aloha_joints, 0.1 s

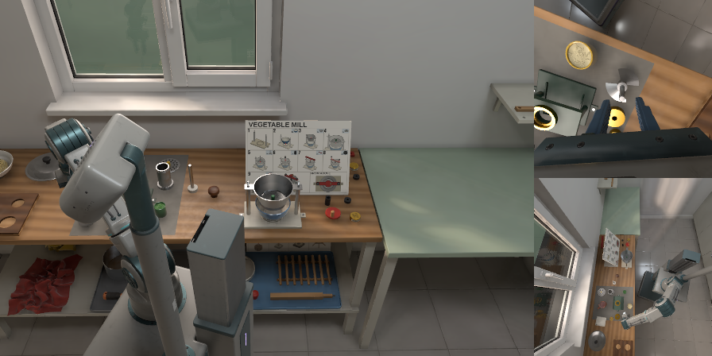R joints 26 43 -12 90 11 49 5, 531 -317 135, 0 1 -100, 72 69 0, 39. Torso joints 498. Base. Camera -438 613 1272, 21 -72 -67, -96 -29 1
[0.456, 0.746, -0.204, 1.566, 0.187, 0.855, 0.079, 0.35, 0.498, 0.000, 0.000, 0.000]

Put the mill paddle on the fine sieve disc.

[0.460, 0.753, -0.202, 1.566, 0.189, 0.847, 0.075, 0.35, 0.498, 0.000, 0.000, 0.000]
